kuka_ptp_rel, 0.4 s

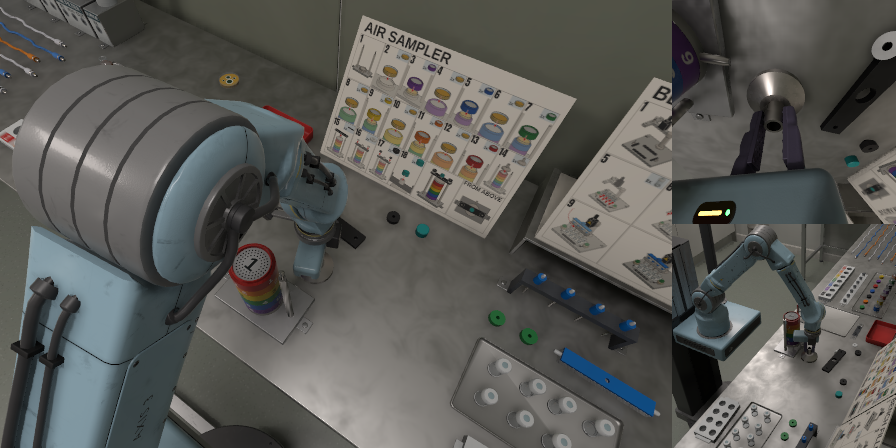R joints -5 38 4 111 -14 35 69, 535 59 47, 0 0 -100, 92 39 0, 20. Torso joints 551. Base. Camera 285 -125 664, 45 26 -86, 55 -83 4

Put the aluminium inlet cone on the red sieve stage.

PTP_REL {A1 0.19, A2 -6.49, A3 0.22, A4 -1.69, A5 -1.42, A6 9.54, A7 -3.68}
GRIP(14.3)
